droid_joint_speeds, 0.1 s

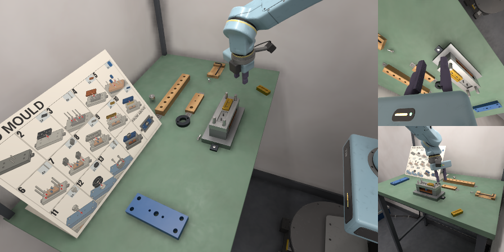R joints 5 29 3 98 -35 68 -68, 558 -67 131, -8 -21 -98, -83 55 -5, 31. Torso joints 515. Camera 440 576 570, 33 -62 -71, -91 -41 -6

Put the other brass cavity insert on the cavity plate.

[0.20, 0.05, -0.27, -0.12, 0.37, 0.19, 0.74, 0.57, 0.000]
